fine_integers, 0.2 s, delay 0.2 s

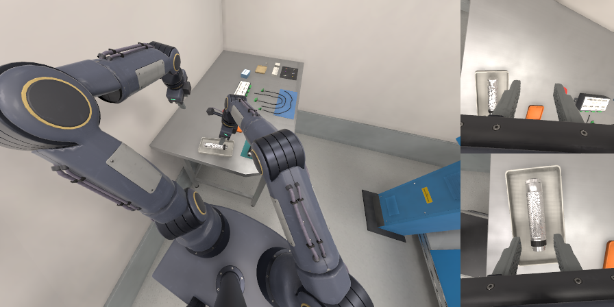R 441 288 88, -9 26 -96, 95 32 0, 44. L 426 453 266, 33 23 -91, 87 31 39, 46. Camera 35 35 677, 49 25 -83, 46 -89 0
44122,28815,8813,-16925,-23640,-2420,4432,42617,45325,26554,16669,24178,5803,4555

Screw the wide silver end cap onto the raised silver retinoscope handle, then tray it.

44319,28547,12904,-16920,-23655,-2377,4432,42633,45341,26538,16669,24179,5796,4555
